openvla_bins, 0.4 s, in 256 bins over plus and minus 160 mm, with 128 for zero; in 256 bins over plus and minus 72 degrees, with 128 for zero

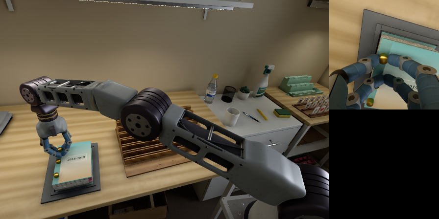R -401 157 716, -2 86 51, 82 -28 50, 10, tips 19 -14 146, 18 13 146, -18 4 146, -18 -6 146. Base. Camera 1458, 10 -81 -58

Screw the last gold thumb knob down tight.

119 128 126 121 187 171 0 128 120 131 128 142 134 128 140 135 128 116 134 128 128 128
